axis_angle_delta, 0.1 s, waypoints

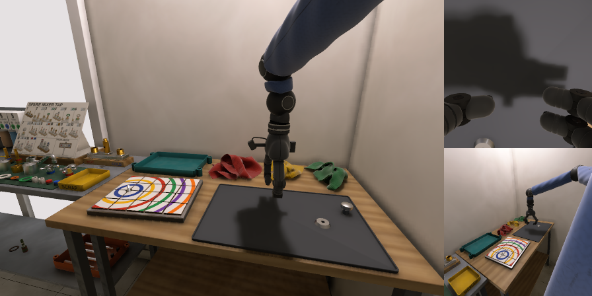R 789 -378 79, 0 1 -100, 88 47 0, 51, tips 0 -37 161, 15 36 162, -15 36 162. Base. Camera 225 -571 390, 79 54 -29, 56 -83 -1

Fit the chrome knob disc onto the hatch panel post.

position: 0.3 -3.9 -0.1; rotation: -0.21 0.18 -0.96 1.8; gripper: 5.0; thumb: 0.0 0.0 0.0; index: 0.0 0.0 0.0; middle: 0.0 0.0 0.0
base: 0.0 0.1 0.0
